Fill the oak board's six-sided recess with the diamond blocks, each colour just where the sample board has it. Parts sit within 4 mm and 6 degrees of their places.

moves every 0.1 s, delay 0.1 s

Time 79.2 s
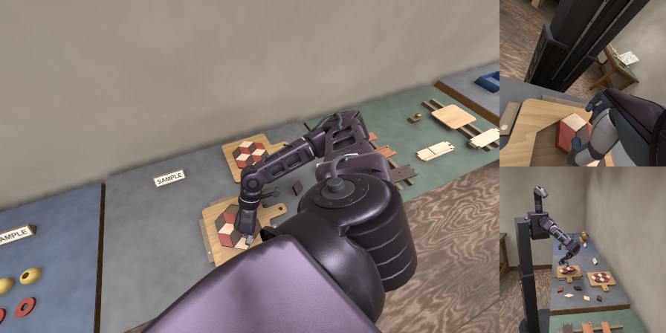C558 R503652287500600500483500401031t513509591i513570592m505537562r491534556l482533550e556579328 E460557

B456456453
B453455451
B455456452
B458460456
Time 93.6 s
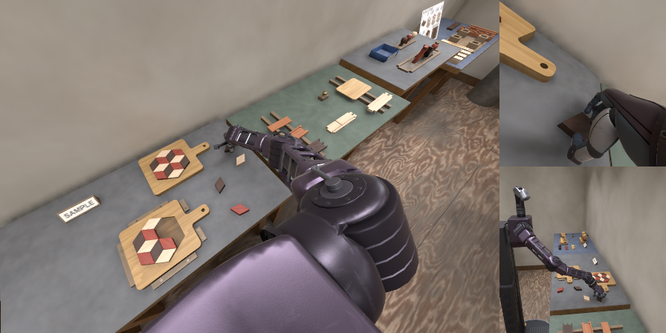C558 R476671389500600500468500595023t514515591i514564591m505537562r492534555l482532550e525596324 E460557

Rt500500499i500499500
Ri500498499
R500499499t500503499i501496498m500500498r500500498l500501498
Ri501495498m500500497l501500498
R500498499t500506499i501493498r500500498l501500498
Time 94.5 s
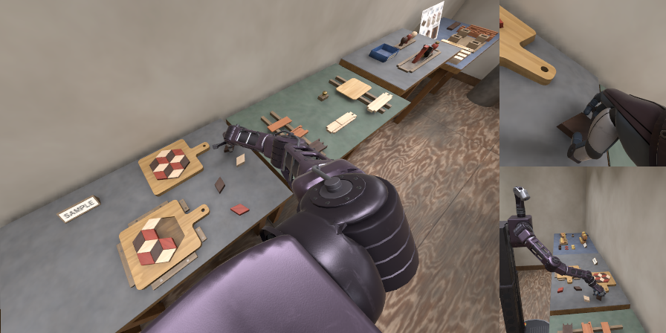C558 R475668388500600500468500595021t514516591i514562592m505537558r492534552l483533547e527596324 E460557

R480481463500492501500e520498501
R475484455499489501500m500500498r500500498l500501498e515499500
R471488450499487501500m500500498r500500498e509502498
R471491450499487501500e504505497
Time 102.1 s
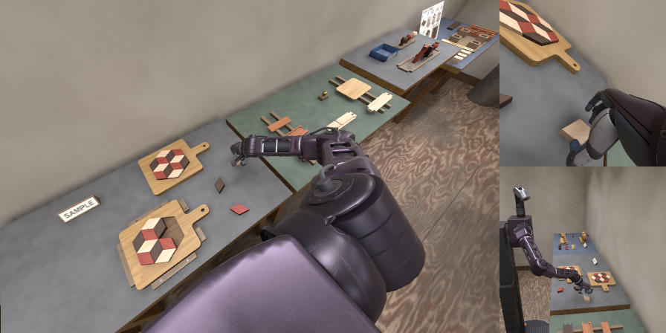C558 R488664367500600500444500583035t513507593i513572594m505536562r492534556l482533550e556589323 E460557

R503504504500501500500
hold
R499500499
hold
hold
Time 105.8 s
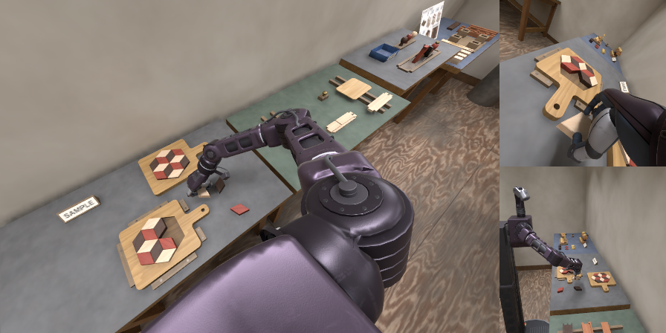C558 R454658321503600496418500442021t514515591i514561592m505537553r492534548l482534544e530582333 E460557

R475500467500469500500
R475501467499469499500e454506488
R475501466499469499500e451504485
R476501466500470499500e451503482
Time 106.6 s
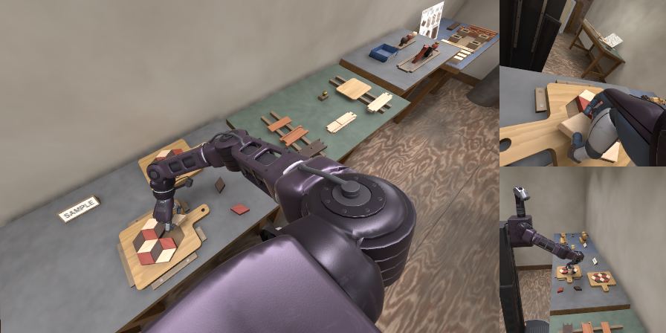C557 R435659295507600499490499400021t514515591i514561592m505537553r492534548l482534544e493587319 E460557

R487505481500482500500
R492504487500488499500
R496503493501494500500
R498502497501498500500
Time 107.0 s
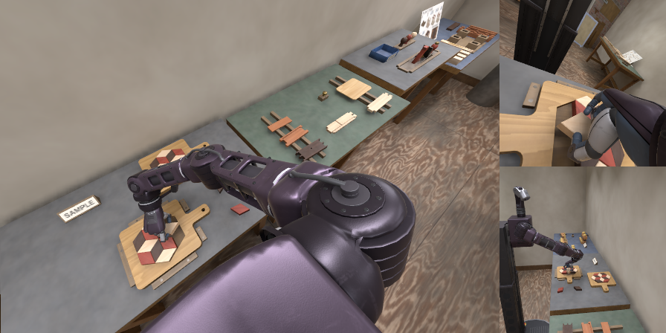C557 R431661288507600500513500401021t514515591i514561592m505537553r492534548l482534544e480588308 E460557

R500501499
hold
hold
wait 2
R500500500
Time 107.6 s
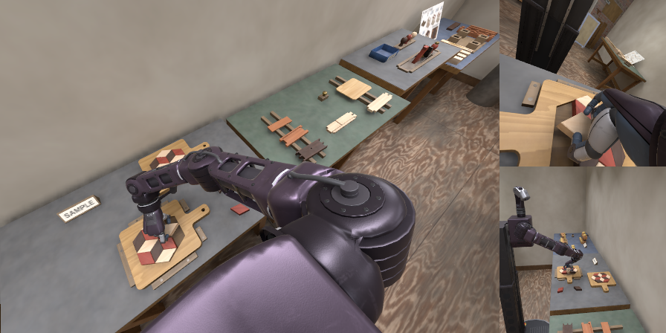C557 R430662288507600501514500401021t514515591i514561592m505537553r492534548l482534544e479588306 E460557

hold
hold
hold
R500504499500499501500
R499509499
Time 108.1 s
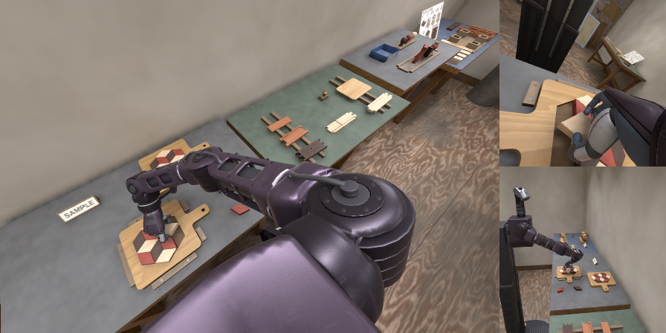C557 R430662288507600501514500401021t514515591i514561592m505537553r492534548l482534544e479588306 E460557

R497508498500500501500
R496505496
R497502496
R498501497
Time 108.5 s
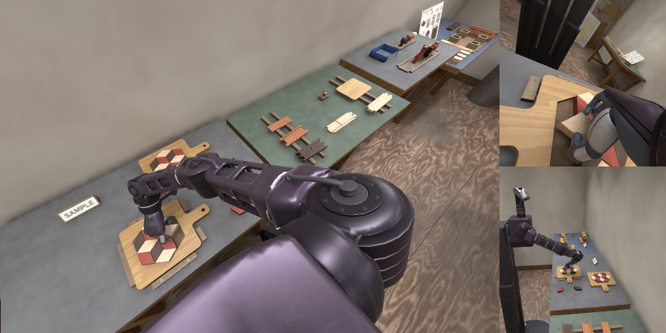C557 R429665288506600501514500401021t514515591i514561592m505537553r492534548l482534544e477589303 E460557

R499503499
R499506499t499508497r500501499l500501499
R499506499
R499504498
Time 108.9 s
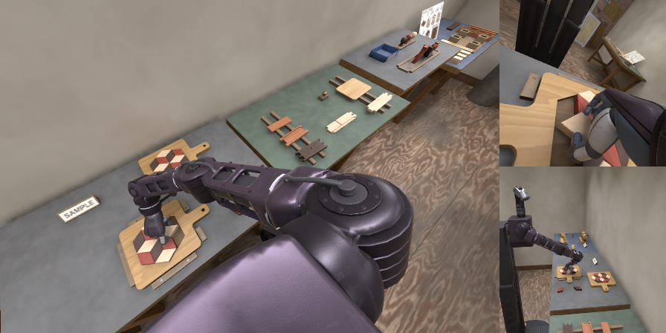C557 R429666287506600501514500401021t514515591i514561592m505537553r492535548l482535543e476590300 E460557

hold
hold
hold
R500501499t499504499i501495499
Rt499500500i500499500
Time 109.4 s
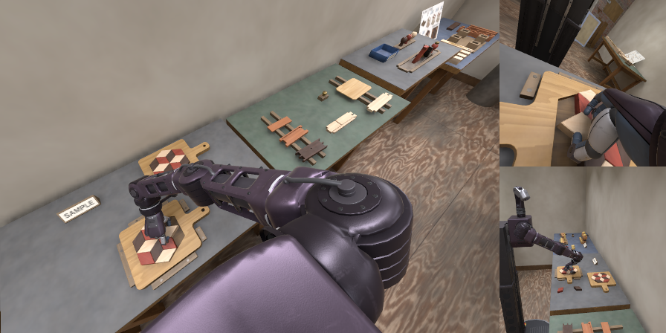C557 R429667287506600501514500401021t514516591i514561592m505537553r492535547l482535543e475590298 E460557

Rt500498500i500502500
R499499499t499495500i499505500
R499494499t500492501i499512502m500499502r500500501l500500501
R501489499t499493502i499511502m500500505r500498503l500498504
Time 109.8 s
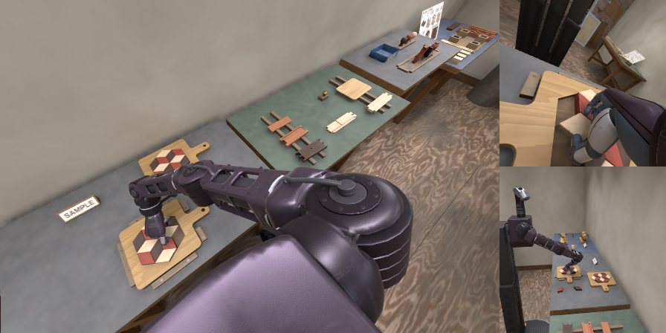C557 R429667287506600501514500401026t513512591i513564592m505537553r492535547l482535543e475590298 E460557

R507487502500501500500i500506501m500499506r500499505l500499503
R515487505500503500500i500501500m500499506l501498504
R527489509500507501500i500499500m500500505r500500502l500500503e538495543
R539491513500510501500r500500502e550495547
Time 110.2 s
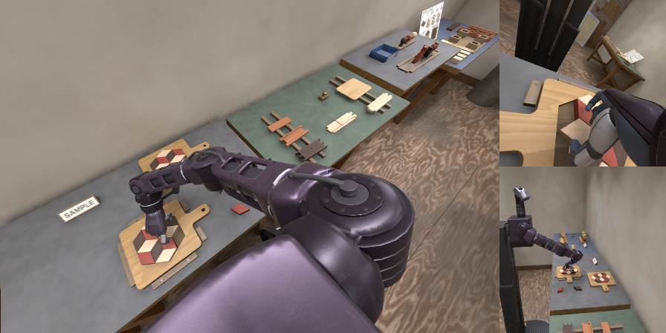C557 R432662289506600501511501401035t513507593i513573594m505536560r492534552l482533547e481589307 E460557

R548494516499513501500l500500501e559495544
R552496516499516501500r500500502l500500501
R553498516499517501500r500500502l501499502
R552499516500516501500
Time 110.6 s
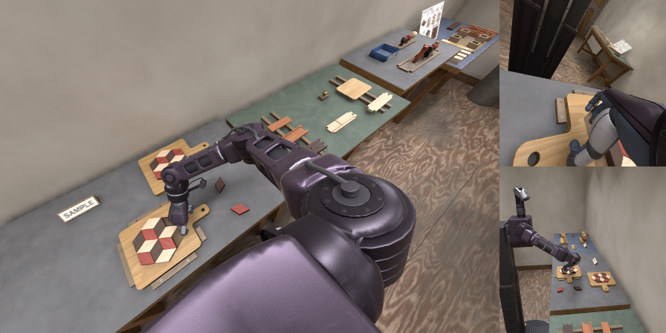C558 R451660295504600500491500400035t512507593i513572594m505537562r492534554l482534549e503587325 E460557

R551501516500516501500
R551503516500516501500e561490509
R551504516500516501500e559489504
R550506516500516501500e556488500
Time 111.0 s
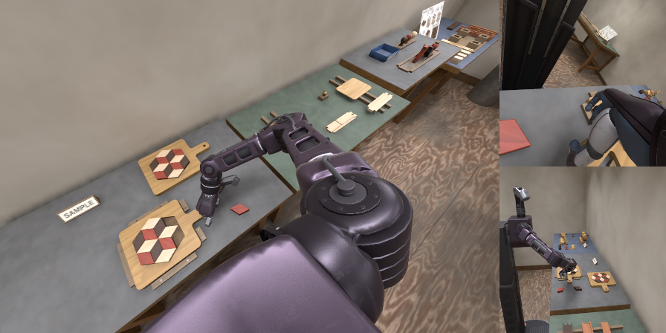C558 R472661303502600500469500405035t512507593i513572594m505537562r492534555l482533550e529584332 E460557

R545507515500515501500
R539508513501513501500
R527508508501509501500
R517508505500506500500
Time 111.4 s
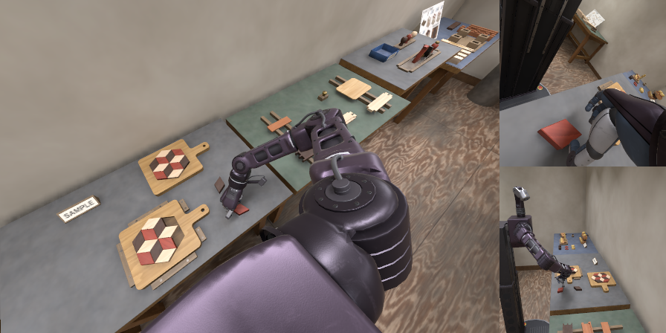C558 R489664309500600500451500413035t512507593i513572594m505537562r492534555l482533550e549580331 E460557

R507506502
R502504501
hold
hold
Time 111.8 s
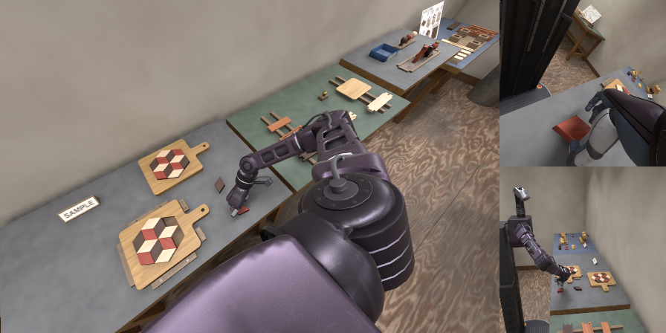C558 R492666310500600500447500415035t512507593i513572594m505537562r492534555l482533550e553580330 E460557

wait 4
R498500499
hold
hold
R500499499
hold
R500504499t501506498i501495498
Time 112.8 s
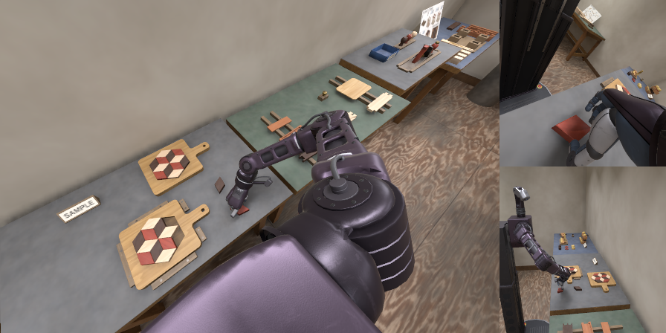C558 R492666310500600500448500415035t512507593i513572594m505537562r492534555l482533550e552580330 E460557

R499513498
R498515498i500495498
R499511499i500497499
R500505500501501500500t500505500i500495500
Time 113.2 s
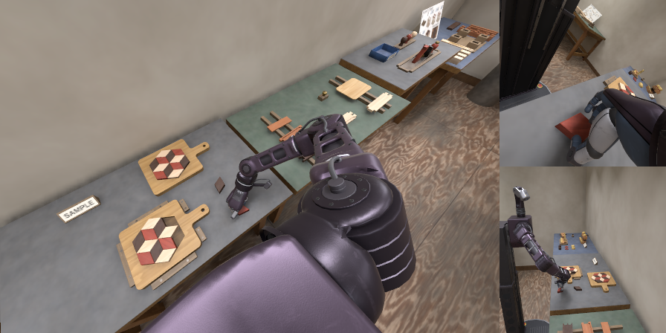C558 R492670310500600500448500415027t513512591i513567592m505537562r492534555l482533550e551583329 E460557

R500501499t500505499i500495500
Ri500495500
Rt500498500i500499500
Rt500500499i500497499l500500499
Rt500502500i501496499m500500498r500500498l500500498
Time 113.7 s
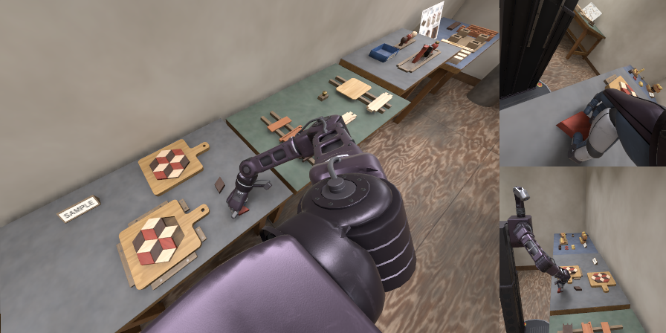C557 R492671310500600500447500415022t513515591i514562592m505537562r492534555l482533550e551584329 E460557

Rm500500497
Rt500504499i500496499r500500497l500500498
R499497499t500505499i500495499m500500497l500500498
R498492499i501494499r500500498
R491485498t500506499i501493498m500500497r500500498l500500498
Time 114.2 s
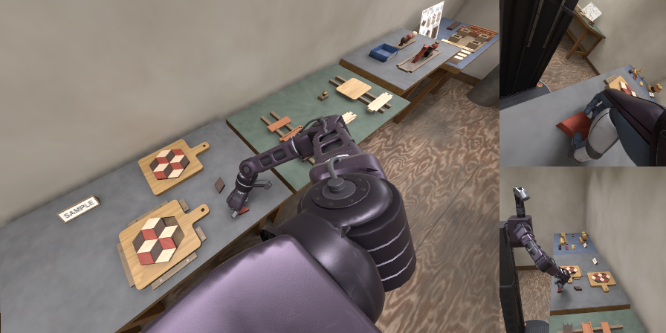C557 R492671310500600500447500415021t513515591i514562592m505537559r492534552l482533548e551583329 E460557

R480479496500502500500i501492497r500500498
R466477493499504499500t501508498i501491497m500500497r500500498l501501498
R454479490499507499500e472498509
R445483489499509499500m500500498r499501498l500501498e462501508
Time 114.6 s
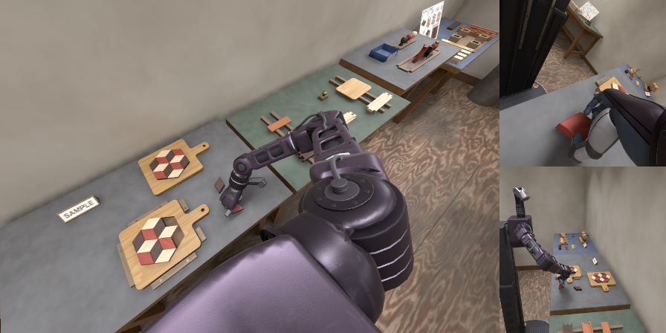C557 R485663309500600500445500417021t513515591i514561592m505537556r492534550l482533546e548581331 E460557

R442487489499509499500e457504505
R442492489498509499500e455507501
R441495488499509499500m500501499r500501499l500501499
R441498488499509499500
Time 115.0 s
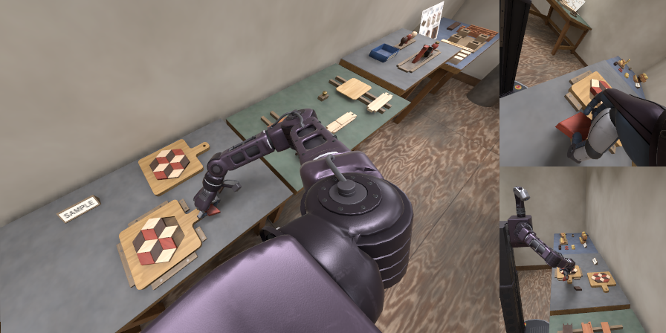C558 R463658304502600498435500424021t514515591i514561592m505537554r491535548l482534544e532582333 E460557

R442500489499509499500
R445502489499509499500
R451504490499508499500
R461506492499506500500
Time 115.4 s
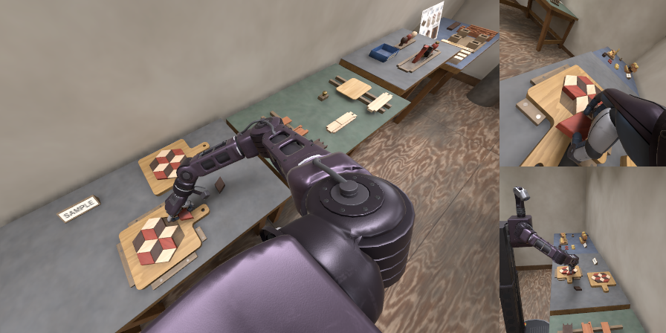C557 R439658300504600496426500433022t514515591i514561592m505538553r492535547l482535543e512586328 E460557

R474507494500504500500
R486506496500503501500
R494504498
hold
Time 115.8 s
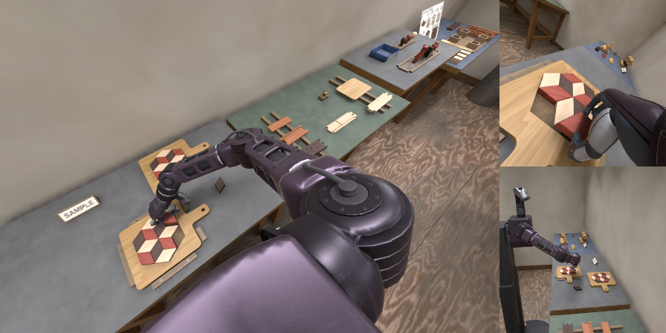C557 R428661297505600494422500438022t514515591i514561592m505538553r492535547l482535543e502589323 E460557

R500500499501500500500
hold
hold
hold
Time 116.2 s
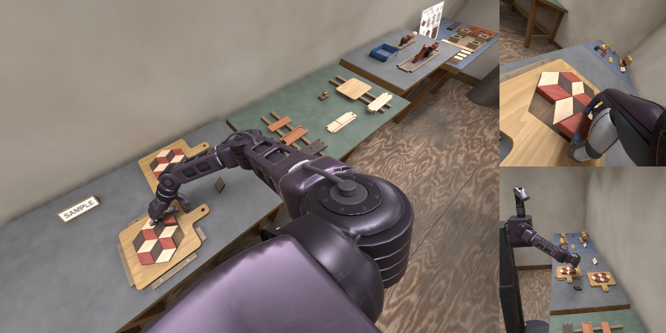C557 R427661298504600495421500439022t514515591i514561592m505538553r492535547l482535543e501590322 E460557

hold
hold
R500500498
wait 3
R500505499
R500509498499500499500
R499508497
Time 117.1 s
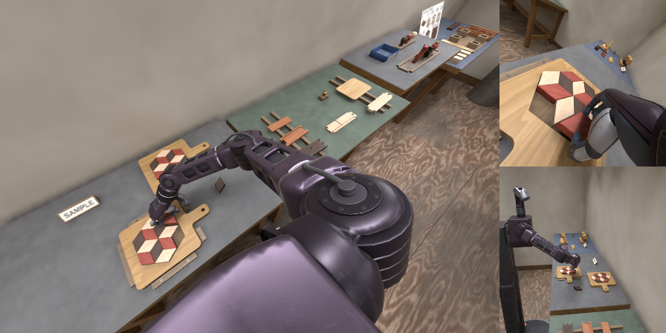C557 R427663297504600495421500438022t514515591i514561592m505538553r492535547l482535543e501590322 E460557

R499505495t499508497r500501499
R499502496
R499502496
R499503498
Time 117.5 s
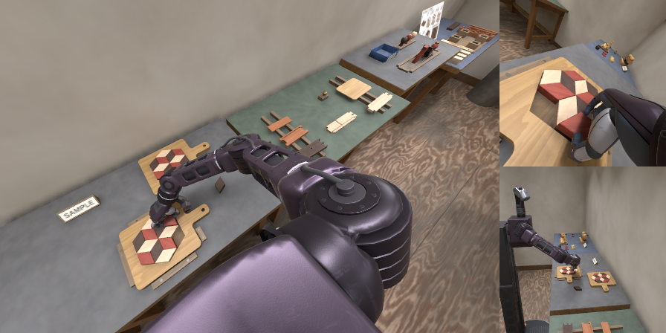C557 R427665296505600494421500438022t513516591i514561592m505538553r492536547l482535543e501592320 E460557

R499506498e497500498
R499506499
R499504499
hold
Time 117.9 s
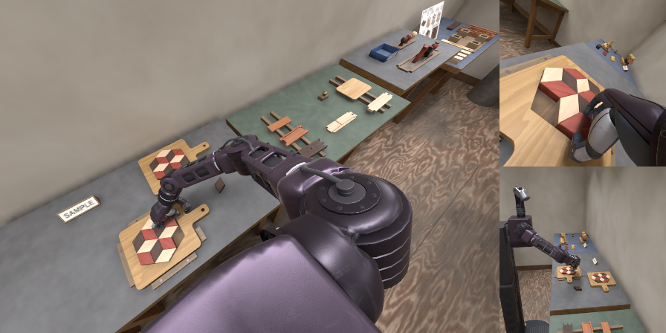C557 R427667296505600494421500438022t513516591i514561592m505538553r492536547l482535543e499592319 E460557

hold
hold
hold
R500500499t500504499i501496499
R500501499t500501500i500499500
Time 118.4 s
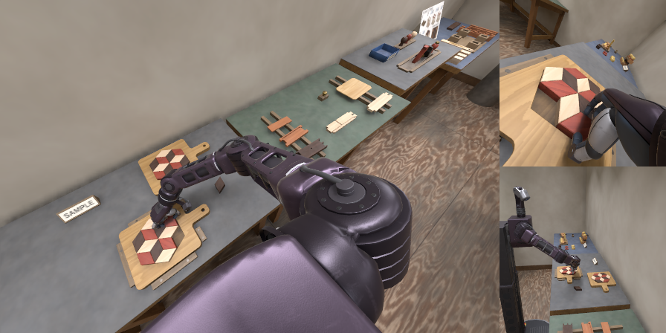C557 R427667296505600494421500438022t513515591i514561592m505538553r492536547l482535543e499592319 E460557

Rt500498500i500502500
R499499499t499495500i499505500
R500494499t499491502i499511502m500499502r500500501l500500501
R501489499i499509502m500500505r500498505l500500503
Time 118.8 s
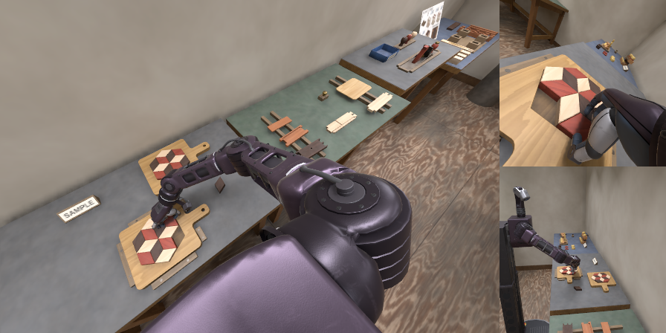C557 R427667296505600494421500438024t513514591i513563592m505538553r492536547l482535543e499592319 E460557

R505486503t500496501m500500505r500499504l500499503
R511486509501501500500i500501500m500500505r500498504l501498504
R521489519m500499504r500499504l500499503
R530491527501501501500m500499504r500499504
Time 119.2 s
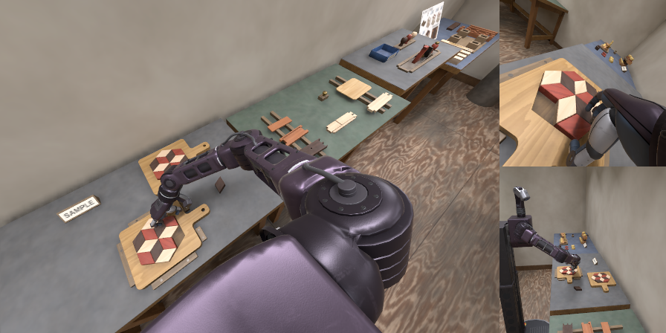C557 R429662298505600494421500439035t513507593i513572594m505537558r492534551l482534546e503589323 E460557

R538494533501502501500r500500503
R541497536502502501500l500500501e541491514
R541500537502502501500l501499502e539492511
R540501537502502501500e538494507
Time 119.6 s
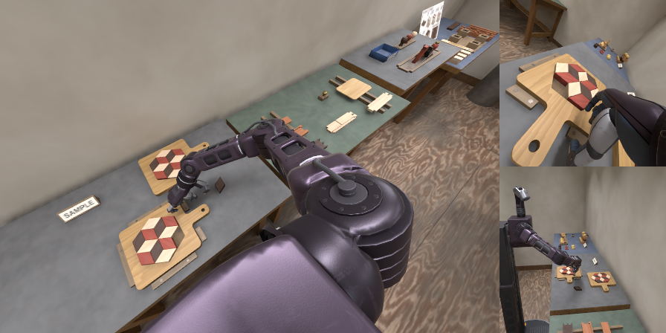C558 R443660311503600496419500441035t513507593i513572594m505536562r492534555l481534548e517586329 E460557

R541504536501502501500e536496504
R541505536502502501500
R536507532502502501500
R531509528
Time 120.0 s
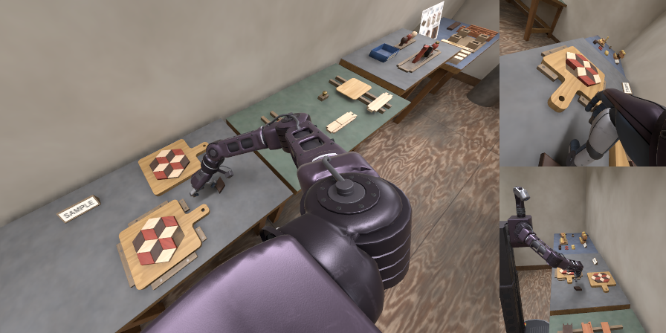C558 R459661327501600498418500443035t513507593i513572594m505536562r492534555l482533550e532584332 E460557

R522509519501501500500
R513508512501501500500
R506506505
R502504501
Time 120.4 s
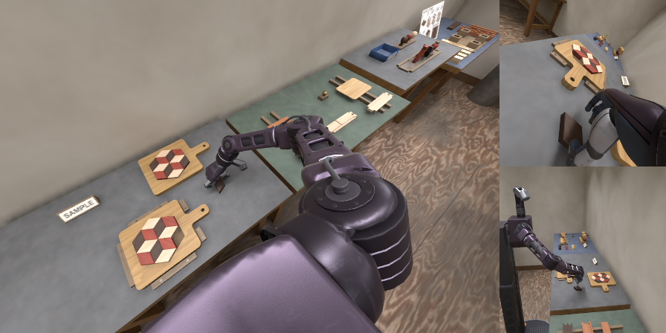C558 R469665336500600500417500445035t513507593i513572594m505536562r492534555l482533550e538585330 E460557

hold
hold
hold
R500508499500501500500t500506498i500495498
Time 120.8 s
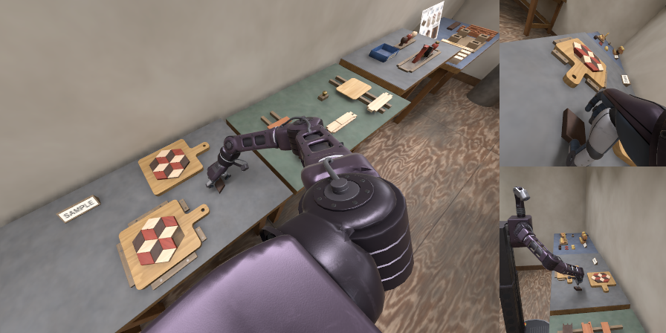C558 R469666337500600500417500445035t513507593i513572594m505536562r492534555l482533550e538586330 E460557

R500516499
R500516499
R499508499t501506499i500498499
Ri501495500
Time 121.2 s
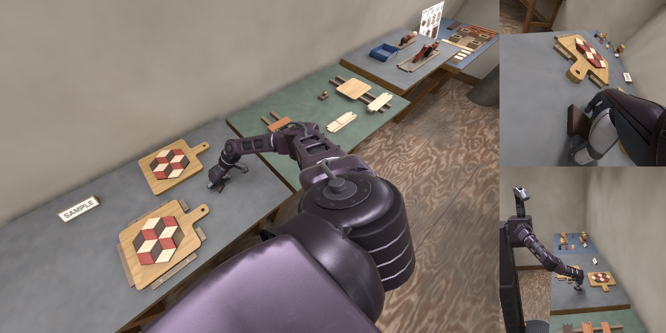C558 R470671337500600500416500446027t513512591i513567592m505536562r492534555l482533550e536589329 E460557

Ri501495500
Ri500495500
Rt500498500i500499499
Rt500501500i501497499m500500499r500500499l500500499
Rt500502499i501497498m500500497r500500498l500500498
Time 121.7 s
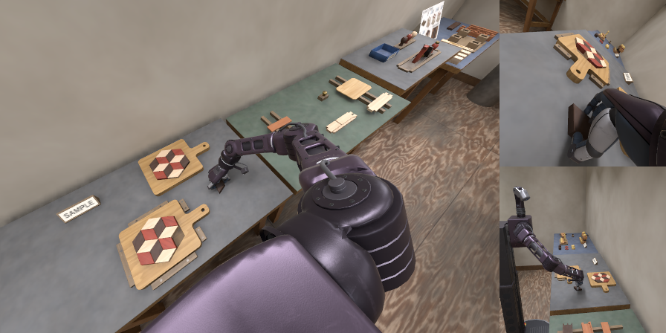C557 R469671337500600500416500445022t514515590i514563592m505536562r492534555l482533550e536589328 E460557

Rt500504499i500496499r500500497
R500499499t500505499i500496499m500500497l500500498
R499495498m500500498r500500498l500500498
R498489496i501494499m500500497r500500498
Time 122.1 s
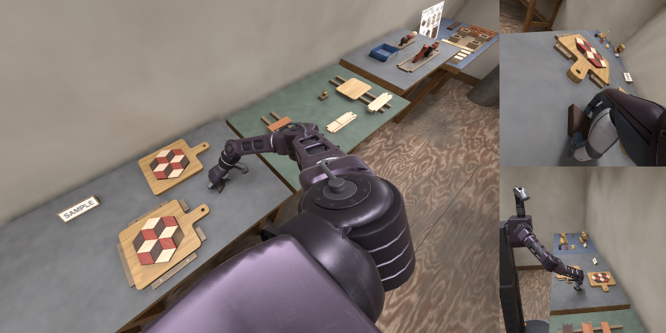C558 R470671337500600500416500445021t514516590i514562591m505536559r492534553l482533548e536589328 E460557

R494481488t501506499i501493499r500500498l501501498
R489477479500499500500t501507498m500500497r500500498e504484508
R481477468499499500500i501492498r500500498l500501498
R475481459499498499500
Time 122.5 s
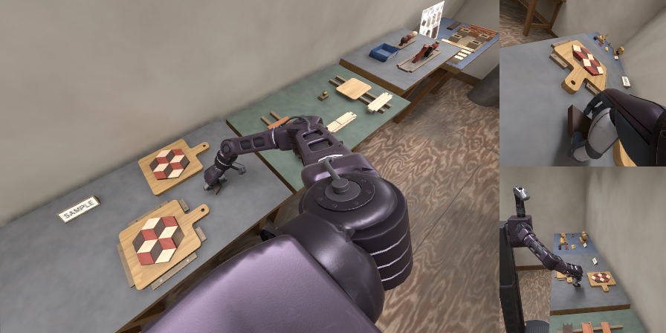C558 R466664331500600500417500445021t514516591i514562592m505536556r492534550l483534545e538585330 E460557

R472486453498498499500t500508498m500501498r500501498l500500498
R471489451498497499500
R472493451498498499500e473502500
R471496450498498499500e469504498
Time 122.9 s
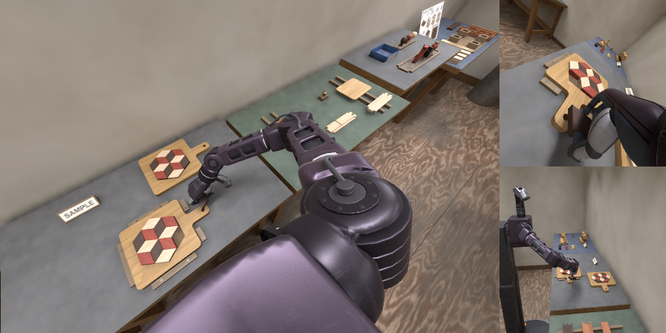C558 R456658312502600498418500442021t514516591i514562592m505537553r492534548l482534543e532584332 E460557

R471499450498498499500r499501499l500501499
R471501451499498499500
R474504455499498499500
R479505463499498499500
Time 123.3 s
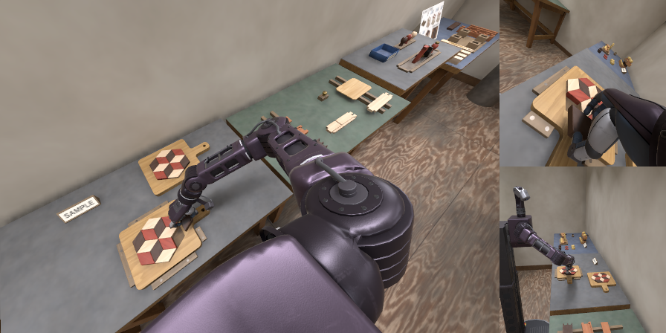C557 R444658293504600496420500440021t514516591i514562592m505537553r491535547l482535543e519586330 E460557

R485506473
R490506482499499500500
R495506491
R498503496
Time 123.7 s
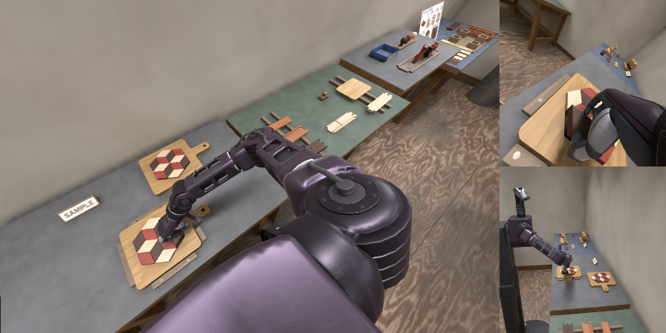C557 R439661283504600495421500438021t514516591i514562592m505537553r491535547l482535543e510591325 E460557

hold
hold
R499505500499500499500
R498510500498499498500
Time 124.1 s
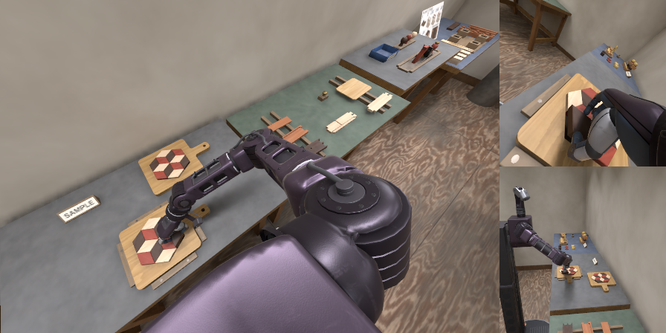C557 R439662283504600494421500438021t514516591i514562592m505537553r491535547l482535543e510591324 E460557

R497509500
R496505499
R496502499
R497501498
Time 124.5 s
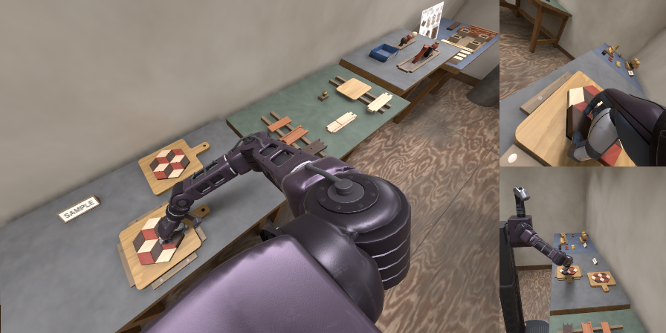C557 R438665283506600493422500437021t514516591i514562592m505537553r491535547l482535543e508593323 E460557

R498503498
R499506499
R499506499
R499504499
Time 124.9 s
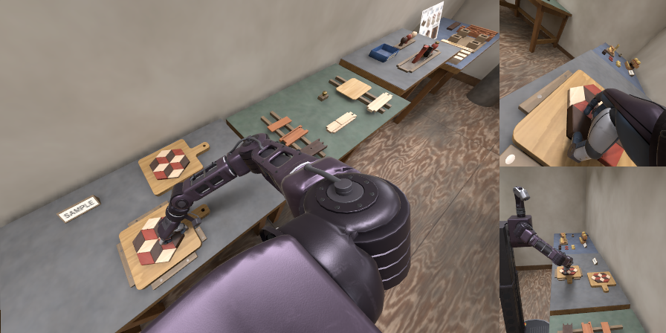C557 R437666283506600493422500437021t514516591i514562592m505537553r491535547l482535543e507593322 E460557

hold
hold
R500501499
hold
hold
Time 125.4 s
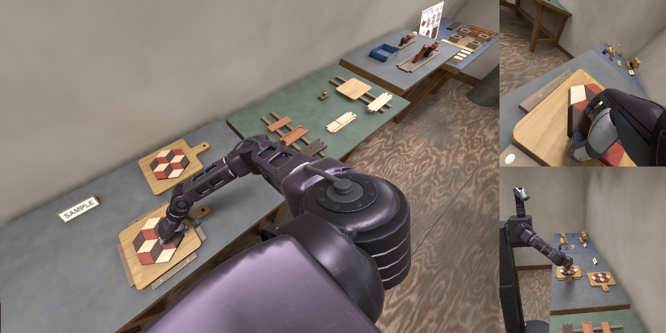C557 R437667283506600493422500437021t514516591i514562592m505537553r491535547l482535543e507594321 E460557

hold
Rt500506498i501494498r500501500
R499501498t500502499i500498499
Rt500499500i500501500r500499500
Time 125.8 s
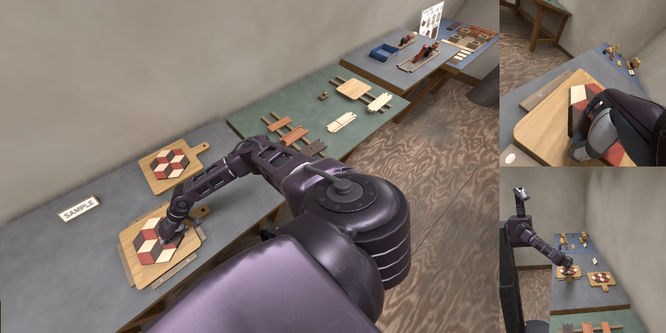C557 R437667283506600493422500438021t514516591i514562592m505537553r491535547l482535543e507594321 E460557

R499499499t500496500i500503500r500499500
R500494499t500494500i500506500
R500489499t498494500i499508500m500499504r500500503l500499501e500492507
R499486500i499505500m500499506r500499503l500499504
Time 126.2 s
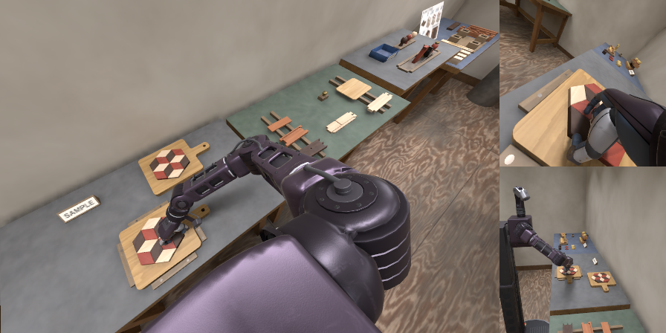C557 R437667283506600493422500437026t514512591i514565592m505537553r491535547l482535542e507594322 E460557

R498485503t499499500m500499506r500499506
R494481511501500501500m500500505l501499505
R490476521503500502500
R485474532504500503500r500500502l501499503
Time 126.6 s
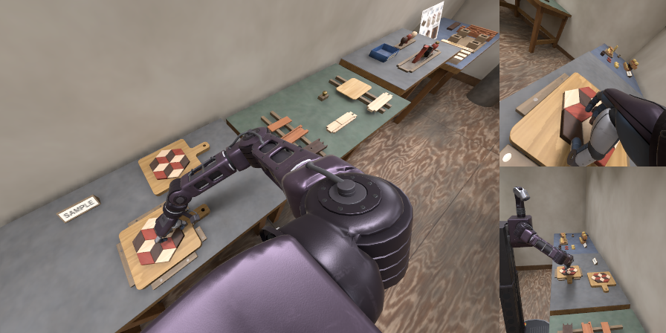C557 R436660285505600493422500438031t512509591i513569592m505536560r492534553l482533547e507590325 E460557

R482475540505500504500m500500501r500500502
R483481537504500503500l500500501
R487487528503500502500
R492493516
